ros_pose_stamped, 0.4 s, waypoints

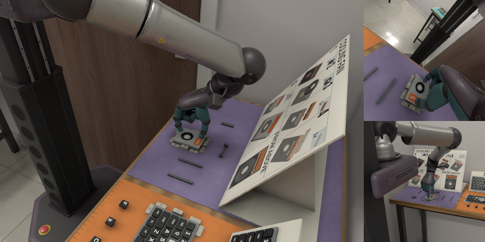R 488 30 35, 0 0 -100, -100 -5 0, 29, tips 15 17 125, 15 77 126, 6 44 74, -10 40 66, -21 39 60. Base. Camera 733 -473 498, -38 70 -61, 87 49 2
pose: {position: {x: 0.4878, y: 0.0296, z: 0.0353}, orientation: {x: -0.724, y: 0.690, z: 0.001, w: 0.000}}
gripper: {position: 0.0290}
thumb: {thumb_x: 0.0155, thumb_y: 0.0165, thumb_z: 0.1250}
index: {index_x: 0.0149, index_y: 0.0775, index_z: 0.1262}
middle: {middle_x: 0.0061, middle_y: 0.0436, middle_z: 0.0741}
ring: {ring_x: -0.0099, ring_y: 0.0403, ring_z: 0.0660}
little: {little_x: -0.0213, little_y: 0.0393, little_z: 0.0596}
base: {forward: 0.0000, left: 0.0000, turn_left: 0.000}

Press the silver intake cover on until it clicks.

pose: {position: {x: 0.4880, y: 0.0299, z: 0.0470}, orientation: {x: -0.727, y: 0.687, z: 0.003, w: -0.005}}
gripper: {position: 0.0347}
thumb: {thumb_x: 0.0145, thumb_y: 0.0105, thumb_z: 0.1240}
index: {index_x: 0.0150, index_y: 0.0834, index_z: 0.1253}
middle: {middle_x: 0.0061, middle_y: 0.0437, middle_z: 0.0741}
ring: {ring_x: -0.0092, ring_y: 0.0402, ring_z: 0.0660}
little: {little_x: -0.0204, little_y: 0.0392, little_z: 0.0598}
base: {forward: -0.0002, left: 0.0004, turn_left: 0.000}
